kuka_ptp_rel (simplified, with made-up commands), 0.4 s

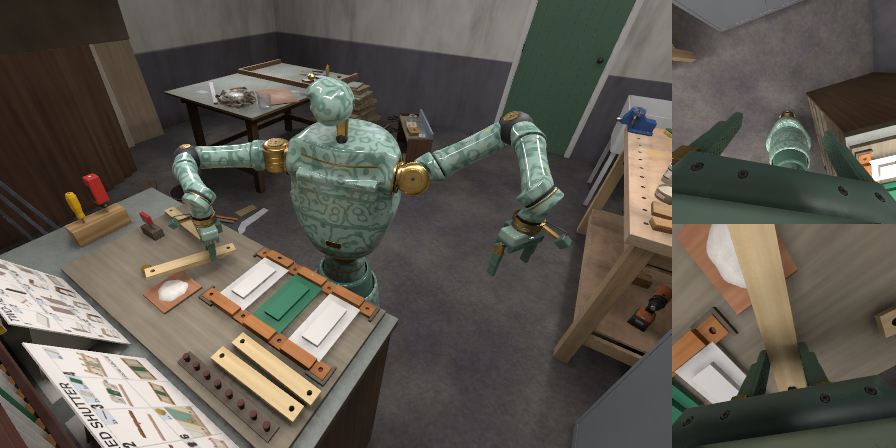R joints 95 73 -86 124 122 -111 125, 412 -331 90, 4 -3 -100, -62 -79 0, 39. L joints 41 131 -39 113 149 -91 67, 282 537 218, 0 0 -100, 70 -71 0, 110. Torso joints 283. Base. Camera 1039 313 827, -75 -26 -61, -34 94 1

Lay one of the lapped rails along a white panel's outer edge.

R: PTP_REL {A1 -1.31, A2 -9.83, A3 -1.42, A4 14.03, A5 -3.06, A6 0.02, A7 3.29}
R: GRIP(30.3)
